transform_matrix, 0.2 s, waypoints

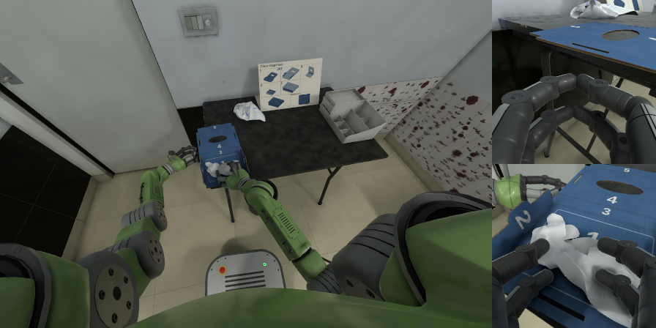R 500 40 781, 73 48 -48, 56 -83 2, 46, tips 18 -31 146, 18 31 146, -18 30 145, -18 -31 146. L 692 205 711, 72 -68 -15, -68 -73 0, 0, tips 18 8 146, 18 -5 146, -18 -7 146, -18 6 146. Base. Head -7 56. Camera 100 -8 1421, 55 -7 -83, -12 -99 0
right matrix: 0.388 0.560 0.732 0.500 0.283 -0.828 0.484 0.040 0.877 0.019 -0.480 0.781; gripper: 0.046; thumb: 0.018 -0.031 0.146; index: 0.018 0.031 0.146; middle: -0.018 0.030 0.145; ring: -0.018 -0.031 0.146
left matrix: 0.109 -0.684 0.721 0.692 -0.102 -0.729 -0.677 0.205 0.989 0.000 -0.149 0.711; gripper: 0.000; thumb: 0.018 0.008 0.146; index: 0.018 -0.005 0.146; middle: -0.018 -0.007 0.146; ring: -0.018 0.006 0.146
base: 0.000 0.000 0.000
head: -0.118 0.979

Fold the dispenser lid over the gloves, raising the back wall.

right matrix: 0.410 0.562 0.719 0.498 0.282 -0.827 0.486 0.039 0.868 0.003 -0.497 0.768; index: 0.018 0.031 0.147; middle: -0.018 0.032 0.147
left matrix: 0.112 -0.684 0.721 0.693 -0.102 -0.729 -0.677 0.204 0.989 0.002 -0.151 0.710; thumb: 0.018 0.006 0.145; index: 0.018 -0.001 0.145; middle: -0.018 -0.003 0.144; ring: -0.018 0.003 0.145
head: -0.116 0.979
